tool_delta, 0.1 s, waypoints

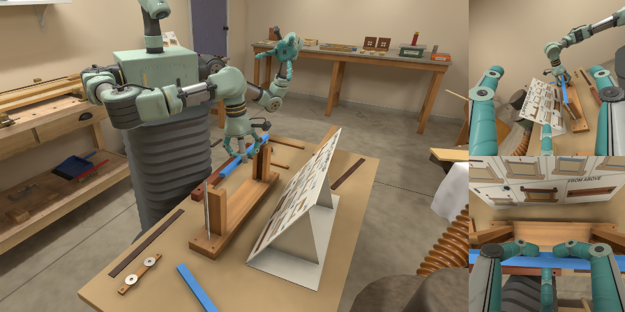R 33 457 773, 18 98 -5, -85 13 -52, 26, tips 0 -22 132, 17 9 131, -20 11 133. L 166 223 1110, -36 7 -93, -93 1 36, 142, tips 0 82 147, 71 -41 147, -71 -41 147. Base. Camera 651, 0 50 87, 100 0 0

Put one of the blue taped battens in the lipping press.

R500499502503507500485t500500500i498501499m505498498 L500500500 B500501499
